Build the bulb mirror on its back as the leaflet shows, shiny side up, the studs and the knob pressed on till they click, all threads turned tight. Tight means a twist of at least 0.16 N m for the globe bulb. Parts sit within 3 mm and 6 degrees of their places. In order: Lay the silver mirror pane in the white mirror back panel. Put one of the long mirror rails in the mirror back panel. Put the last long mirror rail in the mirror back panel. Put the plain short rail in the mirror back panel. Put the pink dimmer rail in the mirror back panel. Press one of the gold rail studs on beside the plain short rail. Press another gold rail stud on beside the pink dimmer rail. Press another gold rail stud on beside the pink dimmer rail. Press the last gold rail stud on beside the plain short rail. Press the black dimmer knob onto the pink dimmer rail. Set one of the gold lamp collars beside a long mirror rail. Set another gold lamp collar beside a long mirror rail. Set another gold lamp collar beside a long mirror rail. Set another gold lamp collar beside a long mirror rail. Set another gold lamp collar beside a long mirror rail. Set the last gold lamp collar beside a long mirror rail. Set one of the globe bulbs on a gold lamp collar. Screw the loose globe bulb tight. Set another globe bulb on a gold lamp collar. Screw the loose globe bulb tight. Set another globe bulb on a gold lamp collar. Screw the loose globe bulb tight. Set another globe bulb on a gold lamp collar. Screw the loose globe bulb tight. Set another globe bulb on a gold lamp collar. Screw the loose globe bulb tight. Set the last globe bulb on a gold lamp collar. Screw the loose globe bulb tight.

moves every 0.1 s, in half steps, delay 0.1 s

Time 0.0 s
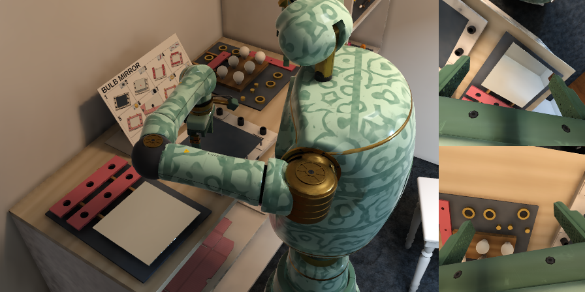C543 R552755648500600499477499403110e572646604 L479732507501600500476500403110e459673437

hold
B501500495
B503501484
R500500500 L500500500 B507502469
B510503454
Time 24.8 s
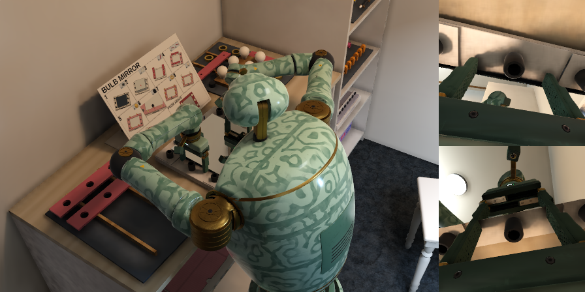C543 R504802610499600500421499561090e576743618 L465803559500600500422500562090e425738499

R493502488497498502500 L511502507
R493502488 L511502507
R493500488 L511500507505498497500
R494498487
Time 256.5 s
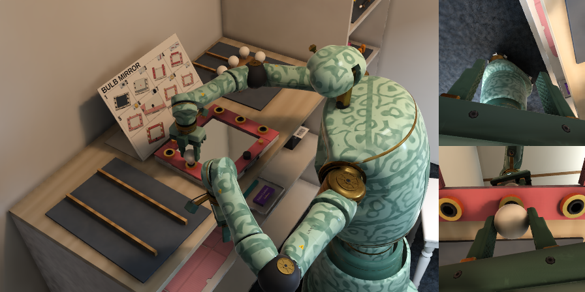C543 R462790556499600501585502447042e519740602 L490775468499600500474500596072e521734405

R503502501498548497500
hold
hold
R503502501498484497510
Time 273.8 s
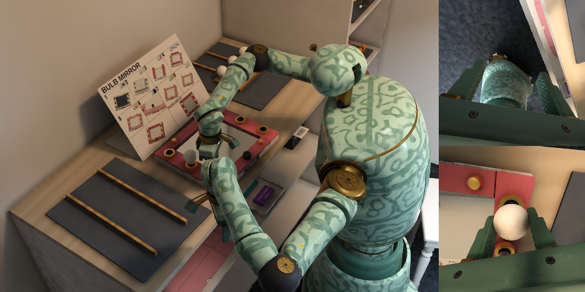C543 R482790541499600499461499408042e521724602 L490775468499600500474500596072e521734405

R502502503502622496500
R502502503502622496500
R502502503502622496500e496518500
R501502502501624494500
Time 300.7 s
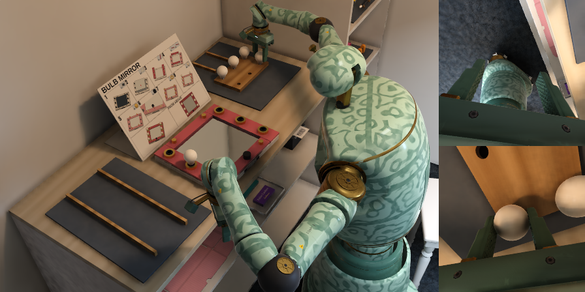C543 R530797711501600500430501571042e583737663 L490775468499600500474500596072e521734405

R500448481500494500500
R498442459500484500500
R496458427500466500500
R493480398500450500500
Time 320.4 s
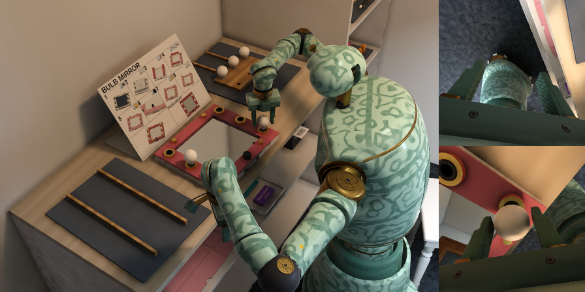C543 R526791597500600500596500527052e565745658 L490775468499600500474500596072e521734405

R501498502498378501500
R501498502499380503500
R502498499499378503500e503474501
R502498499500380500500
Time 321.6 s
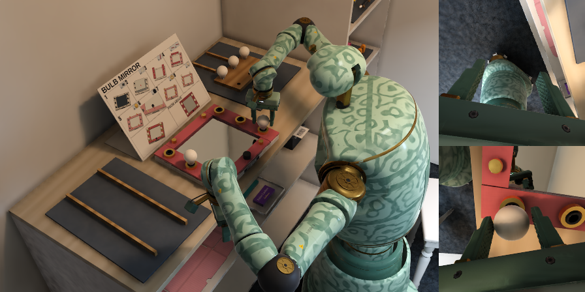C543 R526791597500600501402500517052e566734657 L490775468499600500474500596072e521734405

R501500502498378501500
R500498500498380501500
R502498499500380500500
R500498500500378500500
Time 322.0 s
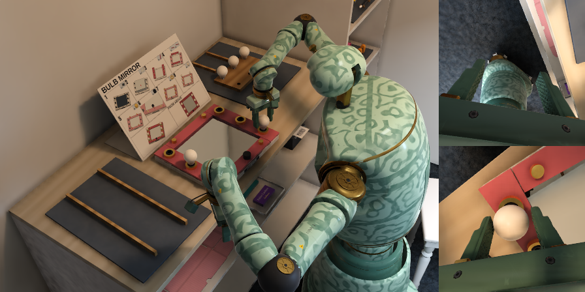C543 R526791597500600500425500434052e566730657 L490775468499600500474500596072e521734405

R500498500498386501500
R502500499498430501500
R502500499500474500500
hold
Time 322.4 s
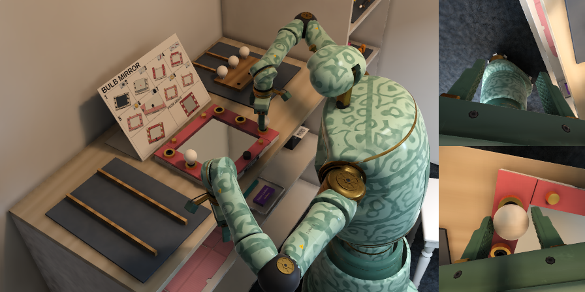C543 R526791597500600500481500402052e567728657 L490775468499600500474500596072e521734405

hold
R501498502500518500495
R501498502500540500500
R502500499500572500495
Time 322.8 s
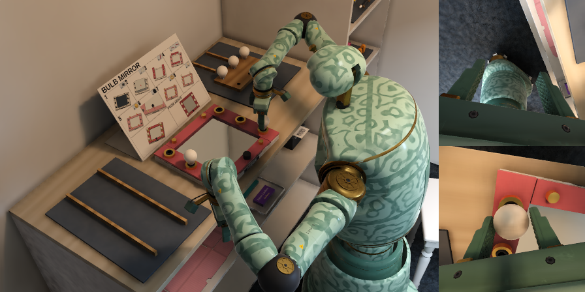C543 R526791597500600500473500404047e566728657 L490775468499600500474500596072e521734405

R502500499502602499500e498504501
R502500499502614499495
R502500499500618500500
R501500497500620500495
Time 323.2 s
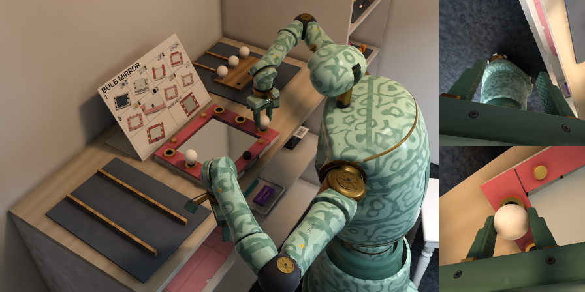C543 R526791598500600500416500446042e566729657 L490775468499600500474500596072e521734405

R501500497502620499500
R501500497502618499500
R501500497502618499500
R501500497500620500500
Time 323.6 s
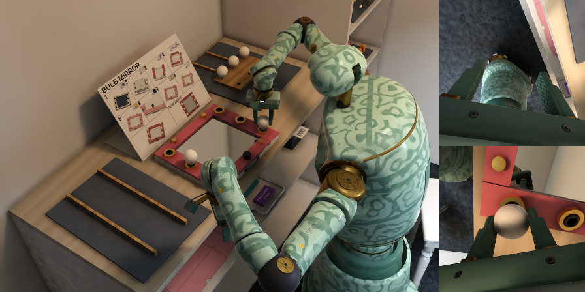C543 R526791598500600501405500531042e566733657 L490775468499600500474500596072e521734405

R501500497500620500500
R499500498500618500500e498512501
R499500498500618500500
R499500498500618500500
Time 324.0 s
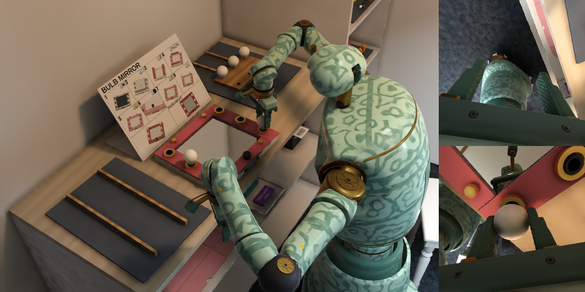C543 R526791597500600500464500593042e566736658 L490775468499600500474500596072e521734405

R499500498502618499500
R499500498502620499500
R499500498502618499500
R500500500502618499500
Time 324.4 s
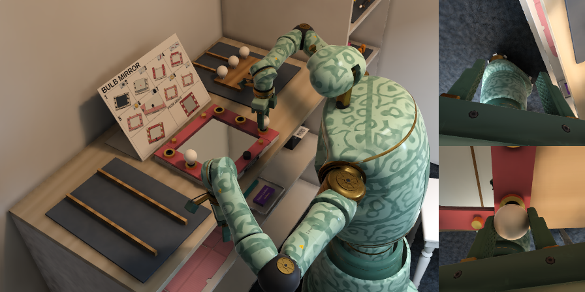C543 R526791597500600500549500587042e566740658 L490775468499600500474500596072e521734405

R500500500502618499500
R500500500501618497500e500512500
R500500500501608497500
R500500500501570497500
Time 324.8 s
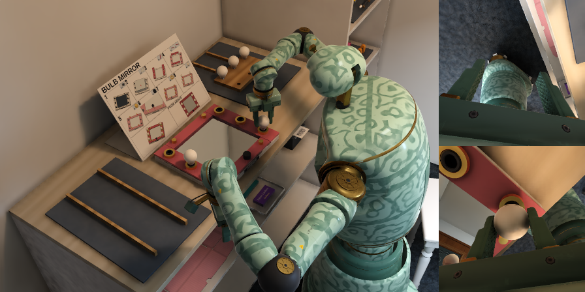C543 R526791597499600499598501519042e566744658 L490775468499600500474500596072e521734404

hold
hold
hold
R500500500502504499517
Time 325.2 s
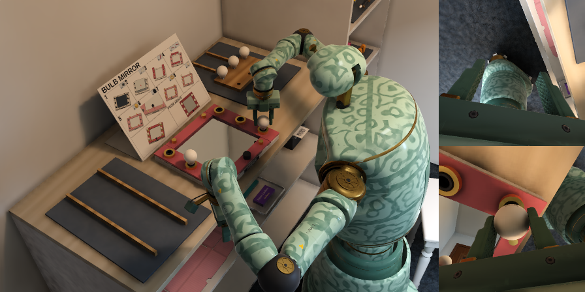C543 R526791597500600499600500500042e565745658 L490775468499600500474500596072e521734405

hold
hold
R503498501
hold
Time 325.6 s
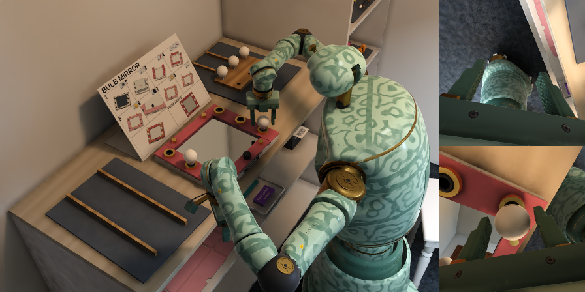C543 R526791597500600500600500499059e565745658 L489775468499600500474500596072e521734405

hold
R502492499
R502480499
R502466499
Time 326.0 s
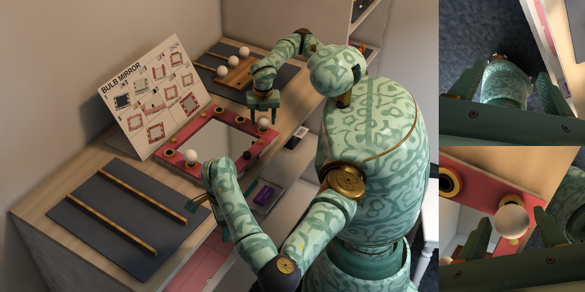C543 R526790597500600500600500499059e565745658 L489775468499600500474500596072e521734405

R500454500
R500452500
R500458500
R502472499
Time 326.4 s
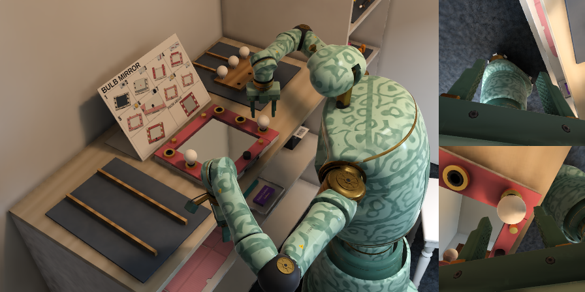C543 R526781597500600500600500498059e564741657 L490775468499600500474500596072e521734405

R502482499
R500490500
hold
hold
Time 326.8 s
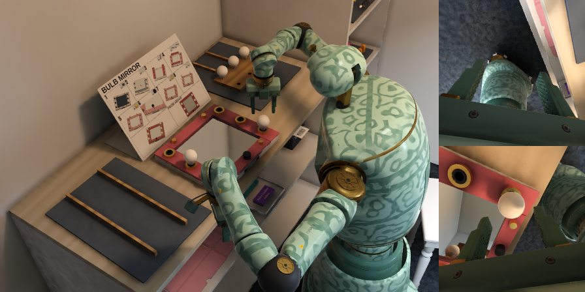C543 R526778597500600500600500499059e564738657 L490775468499600500474500596072e521734405

hold
B501499500
B505498500
B509496500
R500500500 B514494500
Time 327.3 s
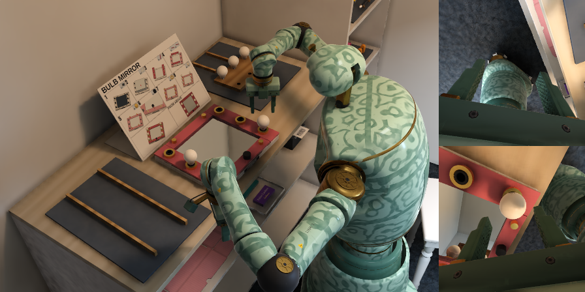C543 R525778598500600500600500499059e563738658 L489775469499600500474500596072e521734405

B518492500
B520490501
B521490501
B522490500
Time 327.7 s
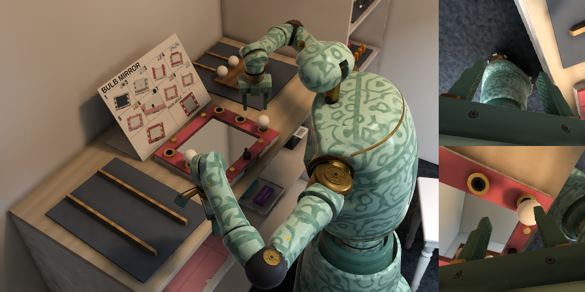C543 R518778603500600500600500499059e557738662 L482775474499600500474500596072e515734410

B521491500
B518492501
B515493500
B510495500
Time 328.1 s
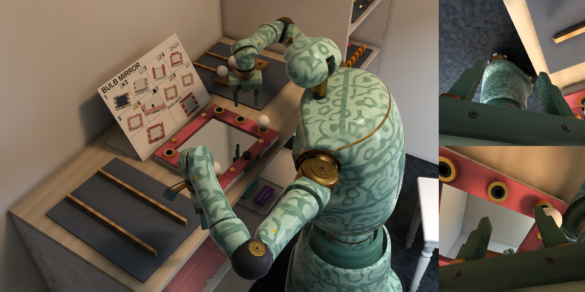C543 R511778609500600500600500499059e549738668 L475775480499600500473500596072e507734416

B505497500
hold
hold
hold
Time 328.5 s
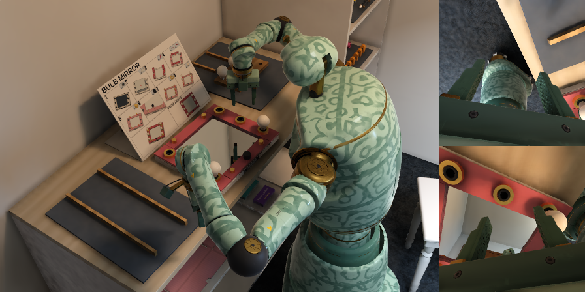C543 R509778610500600500600500499059e547738670 L473775481499600500474500596072e505734418

hold
R497500518500492500500
R492502540500482500500
R484504569498464501500
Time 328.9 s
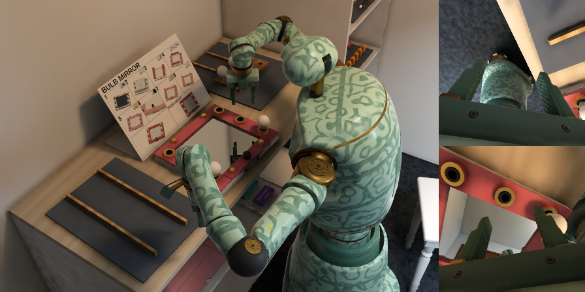C543 R509778613500600500600500503059e548738671 L473775481499600500474500596072e505734418

R478506589498444501500
R476506605501424502500
R474506613501410502500
R474506613499404503500
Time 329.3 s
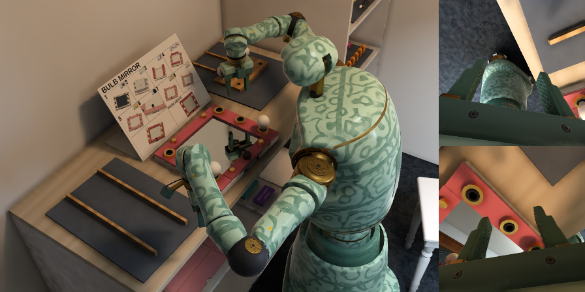C543 R504779633500600500588500547059e560737675 L473775481499600500474500596072e505734418

R474508609499402503500
R474508609502400503500
R476506608502402503500
R474506613501404502500
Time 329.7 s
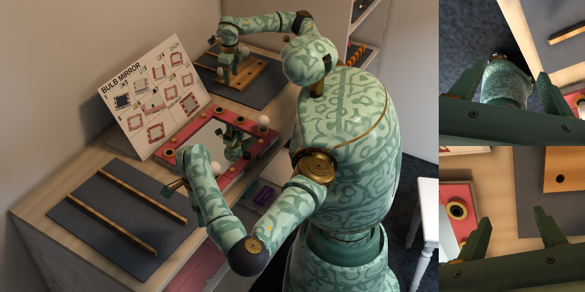C543 R498781656500600499534500594059e566736676 L473775481499600500474500596072e505734418

R473508614501408502500
R476506600502424503500
R481504583502444503500
R486502561501464502500
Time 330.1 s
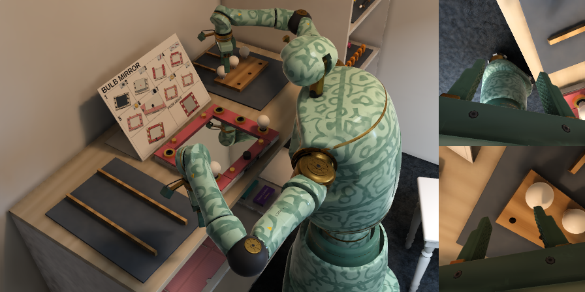C543 R492783678500600499474501597059e565735676 L473775481499600500474500596072e505734418

R490500540501480502500
R492500524503488501500
R495500515503492501500
R498500508
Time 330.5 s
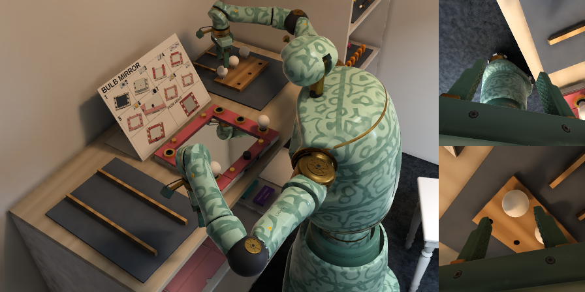C543 R490783686500600500460500592059e562735675 L473775481499600500474500596072e505734418

hold
hold
hold
R500512500
R498528501
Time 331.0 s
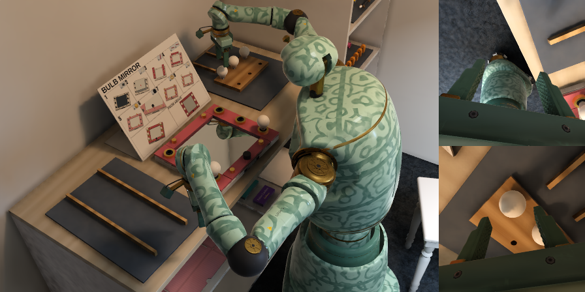C543 R490783687500600500459500591059e561735675 L473775481499600500474500596072e505734418

R498540501
R499544498
R500542500
R500534500
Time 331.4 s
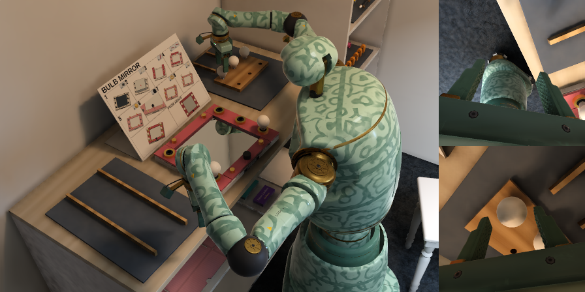C543 R489791687500600500459500591059e561738675 L473775481499600500474500596072e505734418

R500522500
R502514499
R502506499
hold
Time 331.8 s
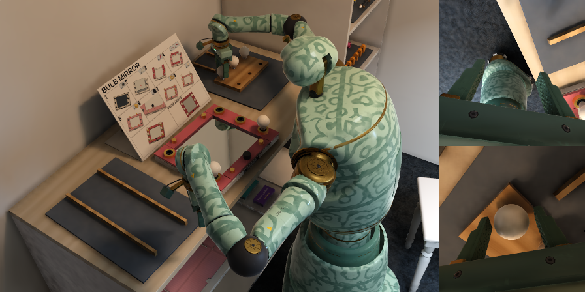C543 R489797687500600500459500591059e561740675 L473775481499600500474500596072e505734418

hold
R500498500500500500460
R500498500500500500460
R502498499500500500460
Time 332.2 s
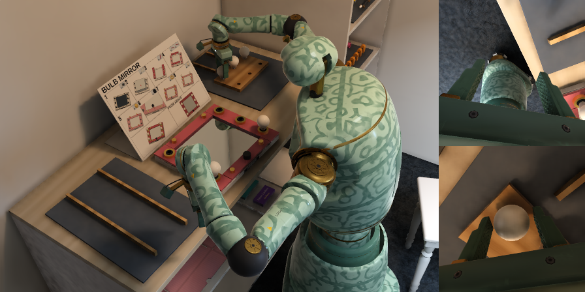C543 R489797687500600500459500591044e561740675 L473775481499600500474500596072e505734418

R502500499500500500490
R503500501500500500490
R500498500500500500490
R500488500
R500472500
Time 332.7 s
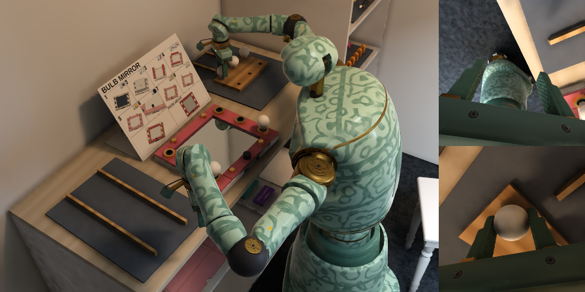C543 R489797687500600500459500591042e561740675 L473775481499600500474500596072e505734418

R499454487500496500500e499474498
R492442465500488500500e493472497
R481448436500474500500e490476495
R472472407500458500500e477488493
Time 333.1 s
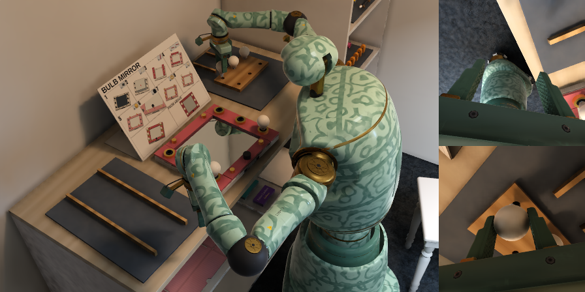C543 R488788684500600500456500590042e560736675 L473775481499600500474500596072e505734418

R466488386500444500500e468492490
R464494379497434499500e455494486
R462496375497426499500e444486479
R460498376498420501500e439488475
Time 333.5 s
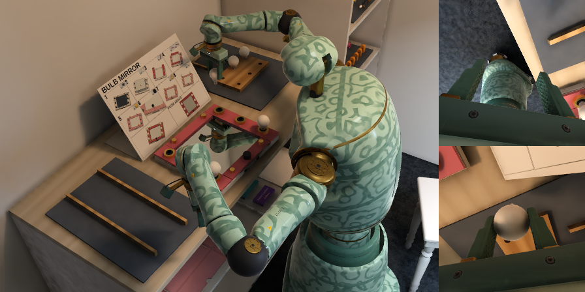C543 R482784661500600500425500566042e553733672 L473775481499600500474500596072e505734418

R457496378498414501500
R456498381498412501500
R452496383498410501500
R450496383498408501500
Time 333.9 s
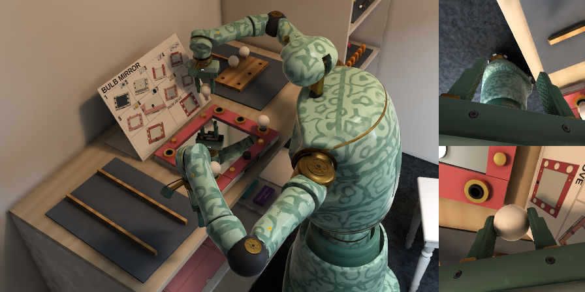C543 R473784636500600501401500510042e539730665 L473775481499600500474500596072e505734418

R444496384498410501500
R440498386497414502500
R439498387497418502500
R437496389498424501500
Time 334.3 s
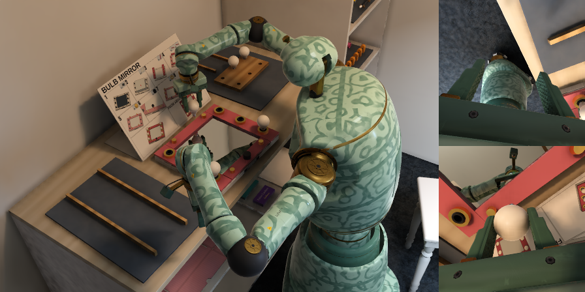C543 R462784611501600500416501446042e522727650 L473775481499600500474500596072e505734418

R436496391498430501500
R439496399499440503500
R448498414498454504500
R460500433498470504500
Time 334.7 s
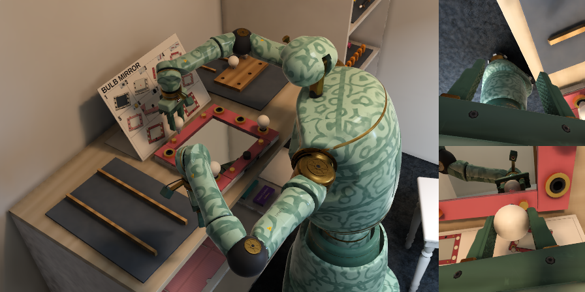C543 R448783588502600500453501411042e508726628 L473775481499600500474500596072e505734418

R473502458499484503500
R487506480500492500500
R496506493
hold
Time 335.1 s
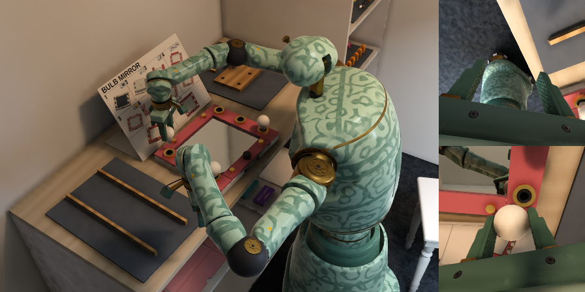C543 R442784578501600500468501405042e504727616 L473775481499600500474500596072e505734418

hold
R500498500
hold
hold
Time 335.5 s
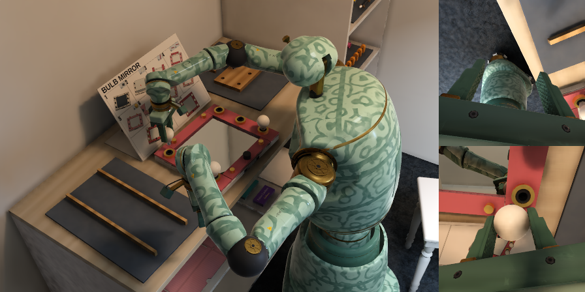C543 R442784577501600500468500405042e503727615 L473775481499600500474500596072e505734418

hold
R501500487499500503500
R503504475
R502510473
R501514478
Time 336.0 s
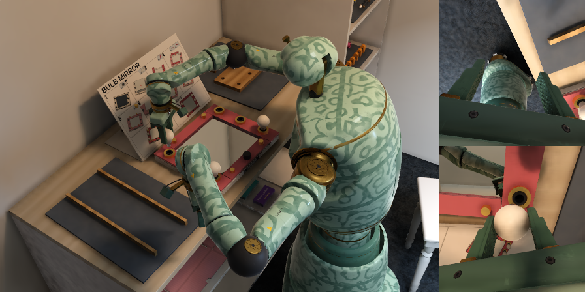C543 R442785575500600500468500405042e503728614 L473775481499600500474500596072e505734418

R500516488499500503500
R502516496
R503514501
R500510500
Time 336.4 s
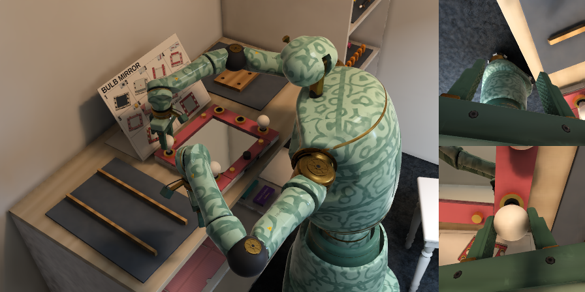C543 R442788572499600500468499405042e503730613 L473775481499600500474500596072e505734418

hold
hold
hold
R501504502500550500500
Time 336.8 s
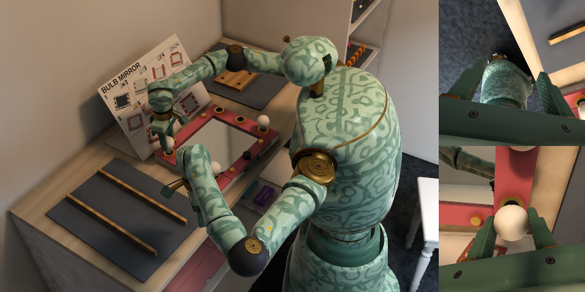C543 R442789572499600500468500405042e502731613 L473775481499600500474500596072e505734418

R501504502502600499500
R501504502501620497500
R501504502501622497500e497516499
R501504502501622497500
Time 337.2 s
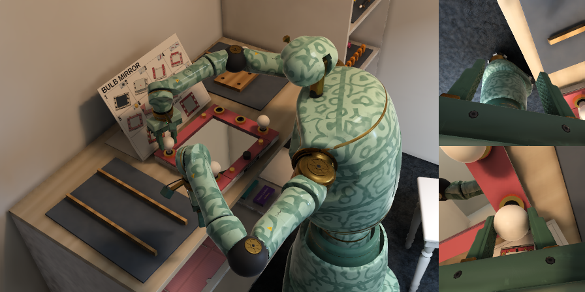C543 R442789572499600500416499446042e502731613 L473775481499600500474500596072e505734418

R502504503502624496500
R502504503501622494500
R502504503501622494500
R502504503500622493500
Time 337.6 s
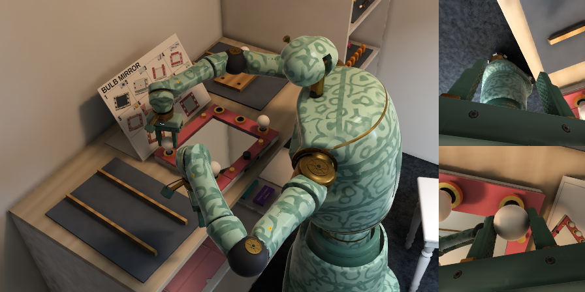C543 R442789572498600501406498533042e502734614 L473775481499600500474500596072e505734418

R501504502498624494500
R501504502498624494500e498520494
R501504502497622495500
R501504502498622497500
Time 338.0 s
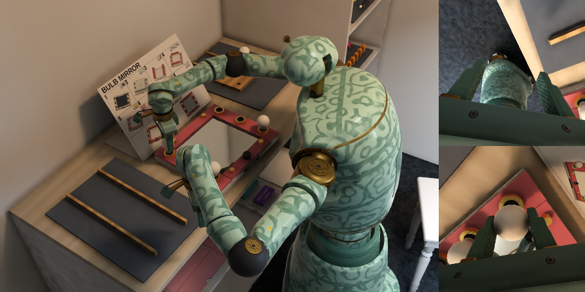C543 R442789572499600502467498594042e502736613 L473775481499600500473500596072e505734418

R501504502498622497500
R501504502498622497500
R501504502499622498500
R502504503499624498500e498526504
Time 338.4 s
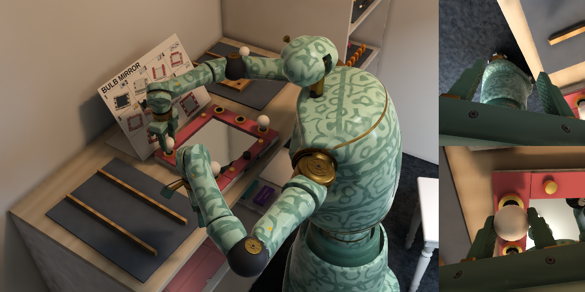C543 R442789572501600501553499585042e502739612 L473775481499600500473500596072e505734418

R502504503499622498500
R502504503502622499500
R502504503503624498500
R502504503502622496500
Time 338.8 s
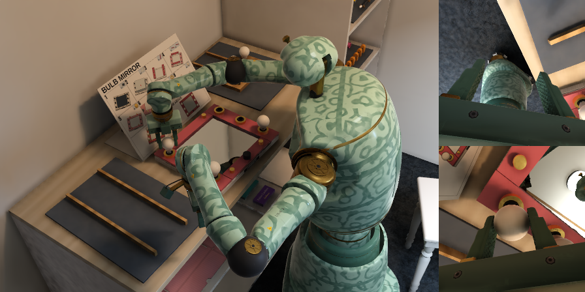C543 R442789571500600499599500512042e502743613 L473775481499600500474500596072e505734418

R502504503501624497500
R502504503501624497500e500502500
R502504503500616496500
R503504505500572496500
